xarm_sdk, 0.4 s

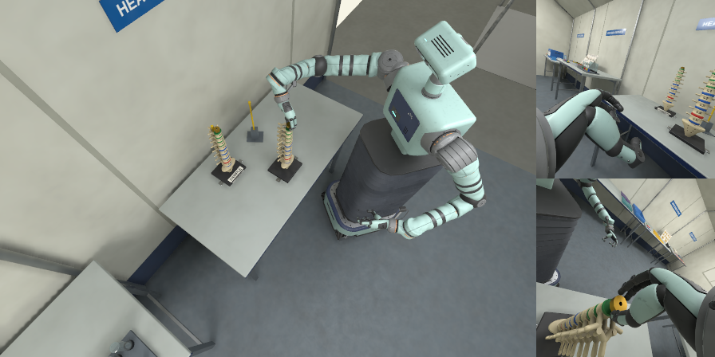R 526 -133 1101, 0 1 -100, -17 99 1, 27, tips 12 19 104, 20 59 106, 5 58 105. L 296 269 872, 37 -85 -39, -93 -31 -20, 34, tips 13 -7 93, 13 -72 93, 5 -37 62. Base. Camera 771 593 2056, -8 -46 -89, -97 24 -4
right.set_servo_cartesian([526.4, -133.1, 1101.3, 179.2, 0.0, -170.4])
right.set_gripper_position(286)
right.move_thumb(11.7, 18.8, 104.4)
right.move_index(20.2, 58.7, 105.9)
right.move_middle(5.0, 58.3, 104.7)
left.set_servo_cartesian([296.4, 269.3, 872.4, -152.7, -64.0, -96.5])
left.set_gripper_position(363)
left.move_thumb(12.8, -7.1, 93.2)
left.move_index(13.1, -71.5, 93.4)
left.move_middle(5.1, -36.7, 62.3)
base.move(0.0, 0.0, 0.0)

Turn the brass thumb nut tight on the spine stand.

right.set_servo_cartesian([525.0, -134.4, 1101.9, 179.8, 0.1, -170.3])
right.set_gripper_position(273)
right.move_thumb(11.4, 19.6, 104.3)
right.move_index(20.2, 58.8, 105.9)
right.move_middle(5.1, 57.6, 105.3)
left.set_servo_cartesian([295.7, 269.1, 872.8, -152.6, -64.0, -96.6])
left.move_thumb(13.6, -7.1, 92.8)
left.move_index(13.1, -71.7, 93.4)
left.move_middle(5.1, -36.5, 62.4)
